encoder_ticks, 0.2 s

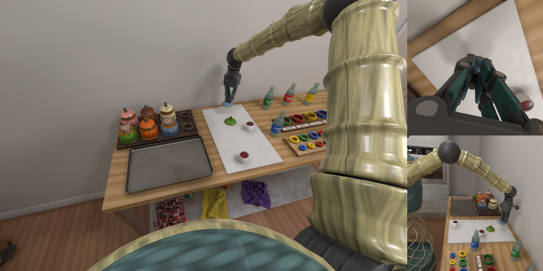R joints 129 28 16 79 -36 -57 57, 867 -402 116, 0 1 -100, -73 -68 -1, 12. Torso joints 649. Base. Head -16 45. Camera 128 -23 620, 68 -20 -71, -28 -96 0
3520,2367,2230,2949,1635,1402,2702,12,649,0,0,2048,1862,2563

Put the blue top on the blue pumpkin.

3539,2337,2242,2989,1642,1411,2748,10,649,0,0,2048,1862,2563
